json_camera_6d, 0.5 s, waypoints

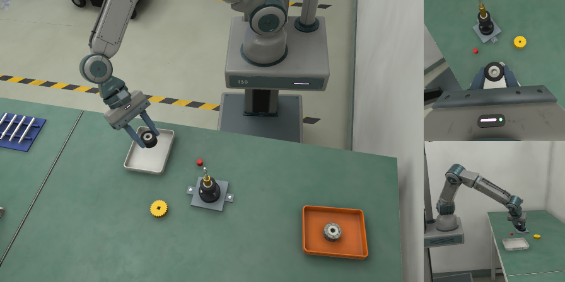R -174 -9 947, 50 76 43, -69 64 -34, 40. Camera 1702, -8 -54 -84
{"arm": {"position": [-0.174, -0.009, 0.947], "rotation": [0.531, 0.127, -0.838, -0.688, 0.643, -0.338], "gripper": 0.040}}

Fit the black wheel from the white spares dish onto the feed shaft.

{"arm": {"position": [-0.031, 0.040, 0.821], "rotation": [0.203, 0.318, -0.926, -0.943, 0.320, -0.096], "gripper": 0.030}}
